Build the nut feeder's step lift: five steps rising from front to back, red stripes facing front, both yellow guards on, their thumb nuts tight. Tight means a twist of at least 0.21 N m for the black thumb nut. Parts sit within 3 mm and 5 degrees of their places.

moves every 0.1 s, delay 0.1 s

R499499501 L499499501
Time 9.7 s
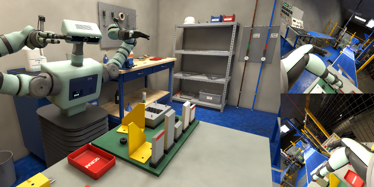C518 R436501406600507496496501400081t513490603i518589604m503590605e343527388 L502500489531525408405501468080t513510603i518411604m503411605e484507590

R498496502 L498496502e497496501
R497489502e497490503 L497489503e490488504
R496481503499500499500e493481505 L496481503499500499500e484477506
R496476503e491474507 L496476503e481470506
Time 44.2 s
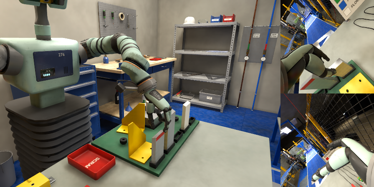C518 R430471366600507501501502400081t513490603i518589604m503590605e326486354 L516567369499600500417499556016t512481605i512440606m505464562e480507454

L500516502499501500500
L500508502
hold
hold
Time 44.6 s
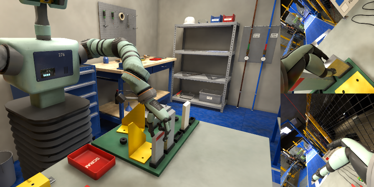C518 R430471366600507501501502400081t513490603i518589604m503590605e326486354 L516574369499600500418500557016t512481605i512440606m505464562e480512453

L499498502
hold
Lt500495500i500507500
hold
Lt500495500i501508499
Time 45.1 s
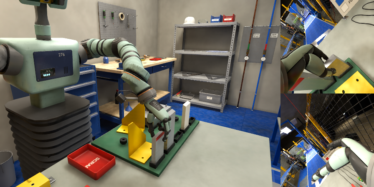C518 R430471366600507501501502400081t513490603i518589604m503590605e326486354 L516574369499600499418500557015t512480605i512441606m505464562e481511453

Lt500495500i501508499
Lt500496500i501507500
Lt500496500
Lt501495498i501505498
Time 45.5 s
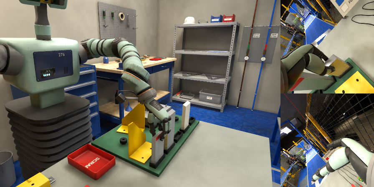C518 R430471366600507501501502400081t513490603i518589604m503590605e326486354 L516574369499600499418500557005t513474605i513450606m505464562e481511453

Lt502483494i503516493m500500498
Lt503473487i505526485m500500497
Lt504470485i506529483
Lm500500497
Lm500500497
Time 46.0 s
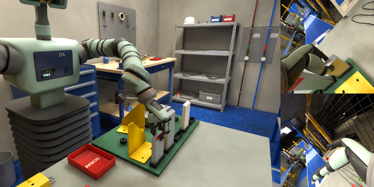C518 R430471366600507501501502400081t513490603i518589604m503590605e326486354 L516575369499600499418500557002t513472604i514452605m505463560e481512453

L499496502
L499494502m500500497
L499488502
L499479502
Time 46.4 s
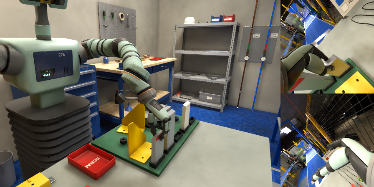C518 R430471366600507501501502400081t513490603i518589604m503590605e326486354 L516574369499600500418500557001t513472604i513452605m505463556e481511453

L499467503m500500498
L499454503
L499445503
L499440503500499500500m500499499
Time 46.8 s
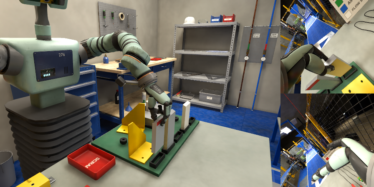C518 R430471366600507501501502400081t513490603i518589604m503590605e326486354 L516562369499600499418500557001t513472604i513452605m506463554e481504455

L499437506500496500500
L499437510501491500500
L499447517501483500500
L499462526500474500500
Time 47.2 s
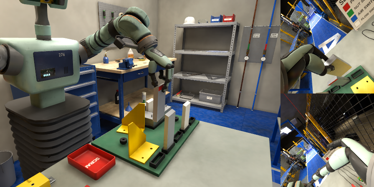C518 R430471366600507501501502400081t513490603i518589604m503590605e326486354 L516536370499600500414500551002t513472604i513452605m506462553e477490456

L499477531500469500500
L500488532501467500500
L500495532501466500500
L500498531501467500500
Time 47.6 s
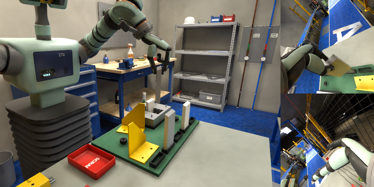C518 R430471366600507501501502400081t513490603i518589604m503590605e326486354 L517525384499600499400499502002t513472604i513452605m506462553e474481458

L500498531501467500500
L500497532501466500500
L500497533501466500500
L500497533501467500500
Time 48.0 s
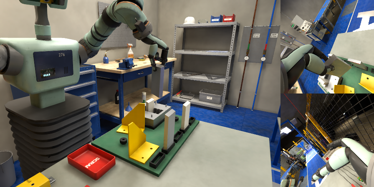C518 R430471366600507501501502400081t513490603i518589604m503590605e326486354 L517525395499600499409499459002t513472604i513452605m506462553e471478458

L500498532501467500500
L500498532501467500500
L500498532502467500500
L500498533502467500500
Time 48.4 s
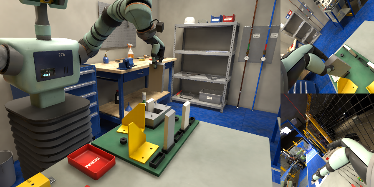C518 R430471366600507501501502400081t513490603i518589604m503590605e326486354 L518525410499600499445499417002t513472604i513452605m506462553e471478458

L500499533501467499500
L500500533501467500500
L500505533501467500500
L500511533501466500500e519506517
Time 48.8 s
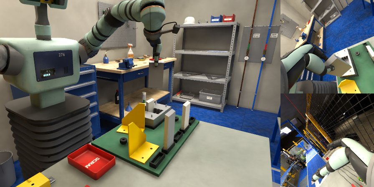C518 R430471366600507501501502400081t513490603i518589604m503590605e326486354 L518526422500600499492499400002t513472604i513452605m506462553e474478460

L499518533501466500500e526509523
L500525534501467500500e528511529
L500531534501467501500e529516533
L499536532500468501500e531522536
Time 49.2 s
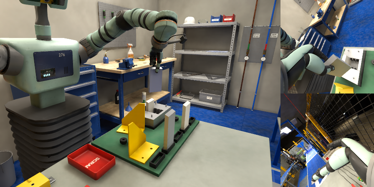C518 R430471366600507502501502400081t513490603i518589604m503590605e326486354 L519534434500600500536500407002t513472604i513452605m506462553e485481471

L498538530500470500500e529526539
L498535528500472500500e524527537
L499530522500478500500
L499523514500486500500
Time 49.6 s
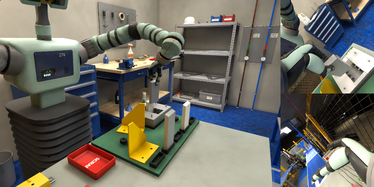C518 R430471366600507502501502400081t513490603i518589604m503590605e326487354 L519553448500600500577500436002t513472604i513452605m506462553e497491489

L498514507500492501500
L498507503
L498501502
L498498501
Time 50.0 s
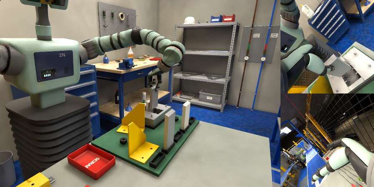C518 R430471366600507501501502400081t513490603i518589604m503590605e326487354 L519560450499600500583501444002t513472604i513452605m506462553e500497494

hold
hold
hold
L498499501
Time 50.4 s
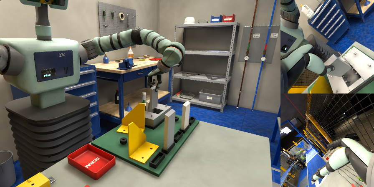C518 R430471366600507501501502400081t513490603i518589604m503590605e326487354 L519560450499600500583501444002t513472604i513452605m506462553e500498494

L497501501
L497501501
L497502502
L498502502
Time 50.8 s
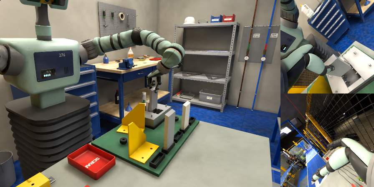C518 R430471366600507501501502400081t513490603i518589604m503590605e326487354 L519562450499600500583501444002t513472604i513452605m506462553e501498494

L499502501
L499502501
L498502501
L498502501
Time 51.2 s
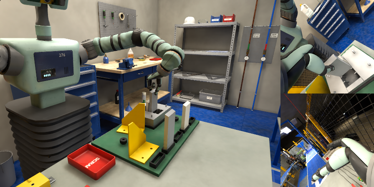C518 R430471366600507501501502400081t513490603i518589604m503590605e326487354 L519564451499600500583501444002t513472604i513452605m506462553e501500494

L499502501
L499502501
L498502501
L498502501
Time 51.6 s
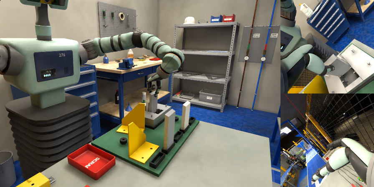C518 R430471366600507501501502400081t513490603i518589604m503590605e326487354 L519567451499600500583501444002t513472604i513452605m506462553e501502494

L499501501
L499501501
L499502501
L498503501
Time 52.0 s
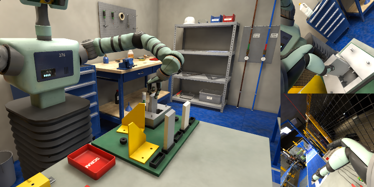C518 R430471366600507501501502400081t513490603i518589604m503590605e326487354 L518569451499600500583501444002t513472604i513452605m506462553e502503494

L498502501
L499502501
L499502501
L498500501
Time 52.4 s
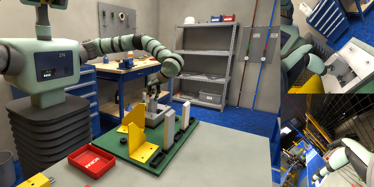C518 R430471366600507501501502400081t513490603i518589604m503590605e326487354 L518572451499600500583501444002t513472604i513452605m506462553e502505494

L498498501
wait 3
L499499501t501483494i503517493
L499498501t500498500i500502500
L499497501t500501500i500499500
L499496501t500501500i500499500
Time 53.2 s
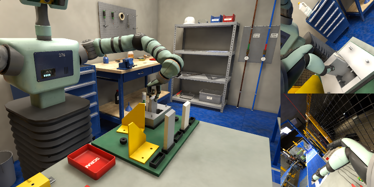C518 R430471366600507501501502400081t513490603i518589604m503590605e326487354 L518572451499600500583501444003t513473604i513451605m506462553e502505494

L499490501t500501499i500498499
L499484501t500502499i500498499
L499481501t500507500i499492500m500500502
L499481502t500506500m500501505
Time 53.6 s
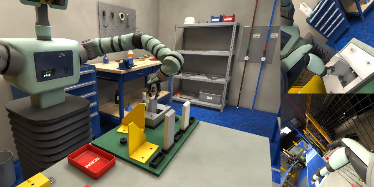C518 R430471366600507501501502400081t513490603i518589604m503590605e326486354 L518569450499600500583501444006t513475604i513449605m506462553e502503494

L499488501m500501504
L499496501t500501500i500498500m500502504
Lm500501503
Lm500501503
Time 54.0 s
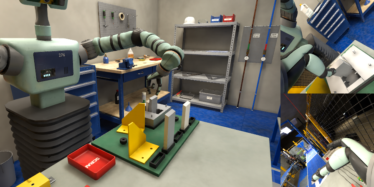C518 R430471366600507501501502400081t513490603i518589604m503590605e326486354 L518564451499600500583501444015t513480604i512442605m506463557e501500494

L500498501499499500500t500503501i500497500
L503497498497494501500t500508500i500491500m500500502
L507496495494487502500t500514500i500486500
L511495492490479503500t500517500i500483500m500499502
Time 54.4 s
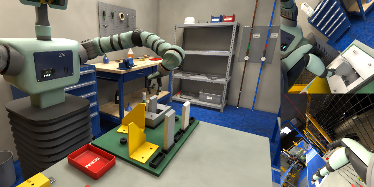C518 R430471366600507501501502400081t513490603i518589604m503590605e326486354 L519563450499600498585500447019t512483605i513438605m506465561e501501495

L515495489487474504500t500515500i500486500
L516496488486472503500
L516496488485471502500
L515497488485471501500
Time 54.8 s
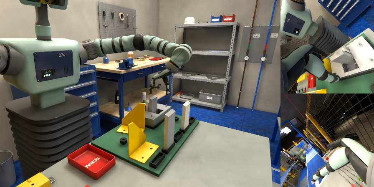C518 R430471366600507501501502400081t513490603i518589604m503590605e326487354 L525562444497598480598499482045t512500605i512421606m506464562e503506500

L514499488485470499500
L514499487485470497500
L514499486485470495500
L514499486485470493500
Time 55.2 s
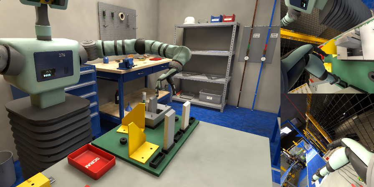C518 R430471366600507502501502400081t513490603i518589604m503590605e326487354 L532562437512591461596499527047t512502604i513420605m506464563e504512513

L514499486486470492500
L513500485487471491500
L513501484488472490500
L513503485491478491500
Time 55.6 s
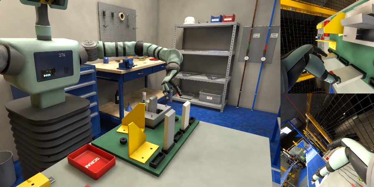C518 R430471367600507502501502400081t513490603i518589604m503590605e326487354 L540562430541580456575498566047t512502604i513420605m506464563e503516524

L511506487493486494500
R499499500 L506504492496493497500
hold
hold
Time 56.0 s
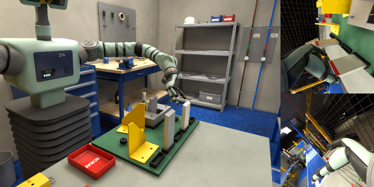C518 R430471366600507501501502400081t513490603i518589604m503590605e326486354 L546564425557572460557500582047t512502604i513420605m506464563e503517524

hold
hold
hold
hold
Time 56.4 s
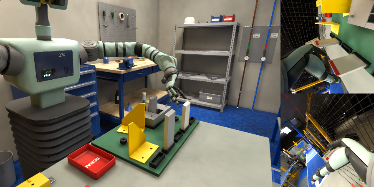C518 R430471366600507501501502400081t513490603i518589604m503590605e326486354 L546564425558571460557500582047t512502604i513420605m506464563e503517524

hold
L504504496500499499500
L508510493
L510512492
L509511493499499499500
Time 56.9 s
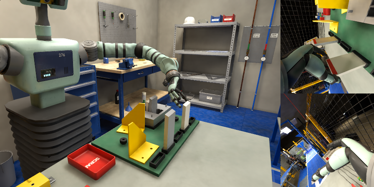C518 R430471366600507501501502400081t513490603i518589604m503590605e326486354 L549568423558571461556500583047t512502604i513420605m506464563e503519521

L505506497
hold
L499498501500500500500
hold
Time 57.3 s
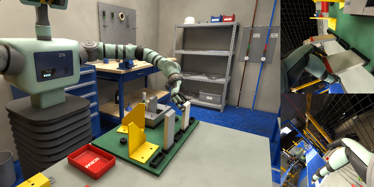C518 R430471366600507501501502400081t513490603i518589604m503590605e326487354 L551570421559570461555500583047t512502604i513420605m506464563e504522518

hold
Lt500497500i500502500
Lt500495500i500504500
Lt500495500i500504500
Lt500495500i500504500
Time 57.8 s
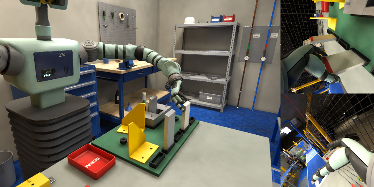C518 R430471366600507501501502400081t513490603i518589604m503590605e326486354 L551570421559571461555500583044t512500604i513422606m506464563e504522518

Lt500495500i500504500
Li500504500
Lt500496500i500504500
Lt500499500i500501500
Lt501494500i501506500m500500499
Lt501488500i501512500m500500497
Lt501486500i501514500
Lt501485499i501514499m500500497
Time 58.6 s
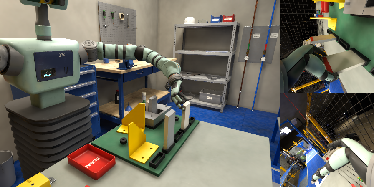C518 R430471366600507501501502400081t513490603i518589604m503590605e326486354 L551570421559571461555500583035t513494605i513428606m506464561e504522518

Lm500500497
L499496501
L498491501m500500497
L498482501
L496474503
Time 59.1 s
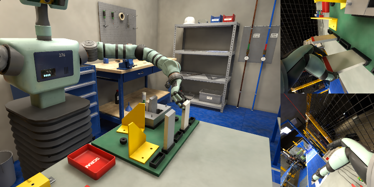C518 R430471366600507501501502400081t513490603i518589604m503590605e326487354 L551568421559571461555500583035t513493605i513428606m506463557e504521519

L486472513m500500498
L474474523
L466481531500501501500
L461487536t499486499m500499498
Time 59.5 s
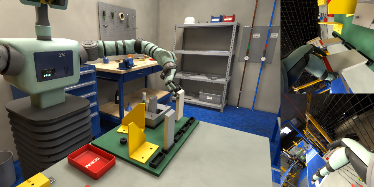C518 R430471366600507501501502400081t513490603i518589604m503590605e326487354 L545558426559570461555500583035t513493605i513428606m506463555e502512527

Re500498501 L459489537e480478539
L461490535
L467496528
L475502521
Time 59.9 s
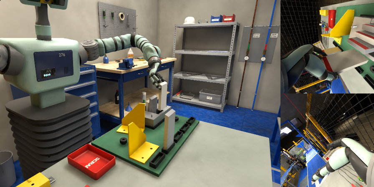C518 R430471367600507502501502400081t513490603i518589604m503590605e326486354 L527553444559570460556500583035t513493605i513428606m506462553e493503545

L486505512
L494505504
L498503500
hold
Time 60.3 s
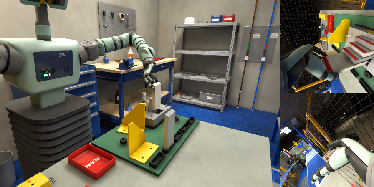C518 R430471366600507501501502400081t513490603i518589604m503590605e326486354 L522556448558571460556500583035t513493605i513428606m506462553e489502550

hold
hold
L499499501
L499501500
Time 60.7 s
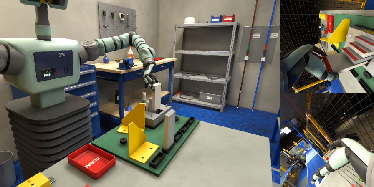C518 R430471366600507501501502400081t513490603i518589604m503590605e326486354 L522556448558571460556500583035t513493605i513428606m506462553e490502550

L499503499
L499504500
L499504500t501486499i500514499
L499504500
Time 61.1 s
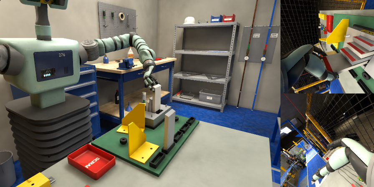C518 R430471366600507501501502400081t513490603i518589604m503590605e326486354 L522558448558571461556500583035t513493605i513428606m506462553e490502550

L498503501
L498503501500499500500
L499504500
L499504500
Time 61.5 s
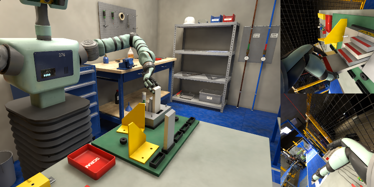C518 R430471367600507501501502400081t513490603i518589604m503590605e326486354 L522561448558571461555500583035t513493605i513428605m506462553e491503549

L499504501
L499504501
L499503501
L498503501499500500500
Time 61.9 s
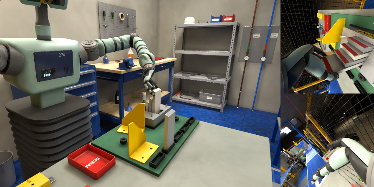C518 R430471366600507501501502400081t513490603i518589604m503590605e326486354 L522563448558571461555500583035t513493605i513428605m506462553e491504549

L498504500
L499504500
L499504500
L498504500
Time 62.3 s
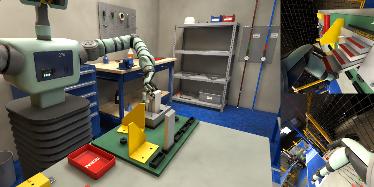C518 R430471367600507501501502400081t513490603i518589604m503590605e326486354 L522566448558571460555501583035t513493605i513428605m506462553e491505549

L498504501
L499503501
L499501500
hold
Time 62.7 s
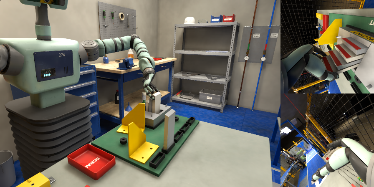C518 R430471366600507501501502400081t513490603i518589604m503590605e326486354 L522568448558571460555501583035t513493605i513428605m506462553e492506548

hold
Lt500489499i501511499
Lt500496500i500504500
L499497500t500501500i500499500
L498495501t500501500i500499500
L494488503t500502500i500498500
L490480503t500502500i500498500
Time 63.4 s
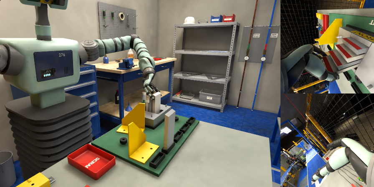C518 R430471366600507501501502400081t513490603i518589604m503590605e326486354 L522568448558571460555501583038t513495605i513426605m506462553e492506548

L489473495t500505500i500495500m500500501
L489472482t500506500i500495500m500501505
L494482463t500504500m500502506
L500494449t500502500i500498500m500501506e525504456
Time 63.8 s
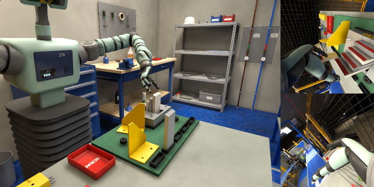C518 R430471367600507501501501400081t513490603i518589604m503590605e326486354 L518557446559571460555501583044t513499605i513422605m506463554e491502549

L504499444m500500505
L503499443500501500500
L502498444
L502498445500500499500e511508446
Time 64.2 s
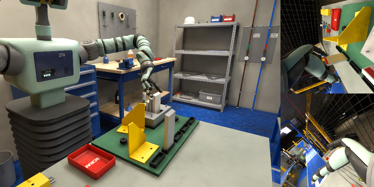C518 R431471366600508501501502400081t513490603i518589604m503590605e326486354 L519556421558572460556501583047t513502605i513420605m506464561e501505527

L503499446m500500501e506506445
L504501448e502507447
L506505461
L508507475
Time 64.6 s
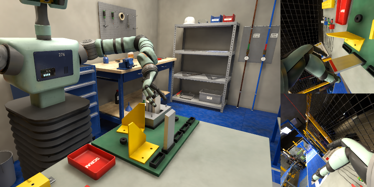C518 R430471366600507501501502400081t513490603i518589604m503590605e326486354 L520557397558572461556500583047t513502605i513420605m506464562e504508504

L506504489
hold
hold
hold
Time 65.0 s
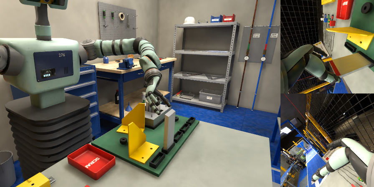C518 R430471366600507501501502400081t513490603i518589604m503590605e326486354 L522559390558571461556500583047t513502605i513420605m506464562e503511496

hold
hold
L500499501
L500499502
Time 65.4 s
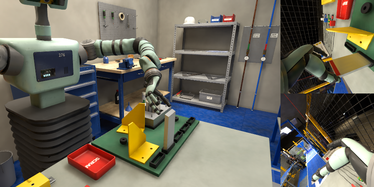C518 R430471366600507501501502400081t513490603i518589604m503590605e326486354 L522559390558571461556500583047t513502605i513420605m506464562e503511496

L500499502
hold
hold
L504504498
